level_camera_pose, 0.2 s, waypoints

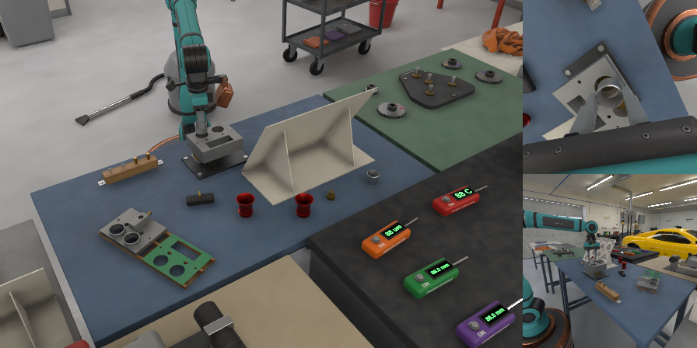R -203 884 1388, 0 100 0, -21 0 98, 38. Base. Camera 1030, 0 62 78, 100 0 0
R449721597500600500479500598038 B500500500

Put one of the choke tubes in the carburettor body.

R450722596500600500479500598000
